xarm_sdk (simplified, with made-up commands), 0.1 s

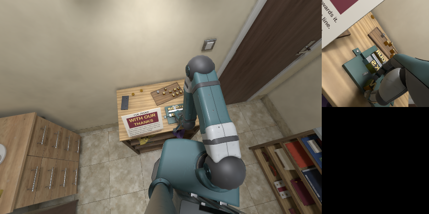R 381 147 32, 6 -13 -99, 83 56 -2, 15, tips 15 25 124, 15 68 125, 6 43 72. Base. Head 14 63. Camera 1 188 950, 44 11 -89, 24 -97 0
arm.set_servo_cartesian([380.8, 146.9, 32.4, -179.0, 8.0, 124.4])
arm.set_gripper_position(136)
arm.move_thumb(14.7, 25.2, 124.1)
arm.move_index(15.2, 68.5, 125.5)
arm.move_middle(6.4, 42.6, 72.3)
base.move(0.0, 0.0, 0.0)
head.move(14.0, 63.3)

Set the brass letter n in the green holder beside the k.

arm.set_servo_cartesian([380.9, 147.0, 32.3, -179.0, 8.0, 124.3])
arm.set_gripper_position(84)
arm.move_thumb(14.7, 29.1, 124.1)
arm.move_index(15.2, 63.6, 125.5)
arm.move_middle(6.2, 43.4, 73.6)
base.move(0.1, 0.0, 0.0)
head.move(13.9, 63.2)
